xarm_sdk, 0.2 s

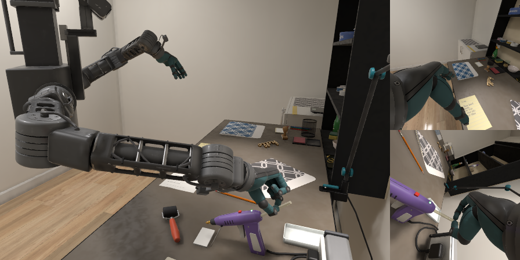R 569 -699 150, 52 -36 -77, 75 62 23, 0, tips 18 35 106, 20 51 107, 7 45 64, -10 42 58. L 558 130 387, 42 -32 -85, -61 -80 0, 96, tips 15 12 123, 21 -106 124, 4 -106 125, -13 -107 122. Base. Camera 189 -1173 514, 31 91 -29, 95 -32 0
right.set_servo_cartesian([568.7, -698.6, 150.0, 163.7, 36.5, 119.4])
right.set_gripper_position(0)
right.move_thumb(18.1, 34.6, 106.4)
right.move_index(20.1, 51.2, 107.2)
right.move_middle(6.6, 44.7, 64.0)
right.move_ring(-9.9, 42.3, 57.6)
left.set_servo_cartesian([557.7, 129.6, 386.6, -179.9, -31.5, -37.3])
left.set_gripper_position(850)
left.move_thumb(15.0, 12.0, 123.1)
left.move_index(21.1, -105.6, 124.2)
left.move_middle(3.9, -106.2, 125.3)
left.move_ring(-12.6, -106.9, 121.5)
base.move(0.0, 0.0, 0.0)

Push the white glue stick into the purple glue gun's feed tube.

right.set_servo_cartesian([570.4, -697.2, 147.6, 165.9, 34.5, 122.7])
right.move_thumb(18.5, 37.5, 105.5)
right.move_index(20.5, 47.0, 104.4)
right.move_middle(6.6, 44.2, 64.3)
right.move_ring(-9.9, 41.9, 57.6)
base.move(0.1, 0.2, 0.0)
